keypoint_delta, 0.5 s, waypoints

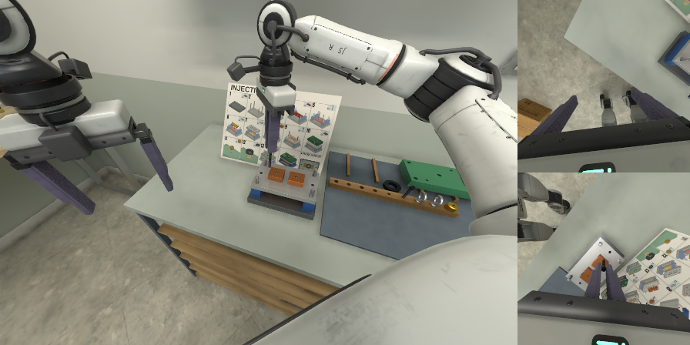R 34 286 396, 0 100 0, -27 1 96, 12. L -250 265 209, 0 100 0, 92 0 40, 128. Base. Camera 489, 0 70 71, 100 0 0

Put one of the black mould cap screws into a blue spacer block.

R474500511497500513503500490 L500500500500500500500500500 B500500500
